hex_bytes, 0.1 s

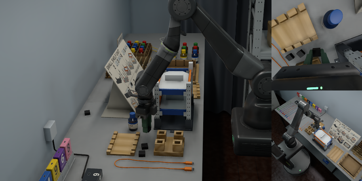R 3 883 1511, 0 100 0, 45 0 89, 26. Base. Camera 936, -2 42 91, 100 5 0

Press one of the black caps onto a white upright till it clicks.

7FF80B6968007FF7A3FF2800800800
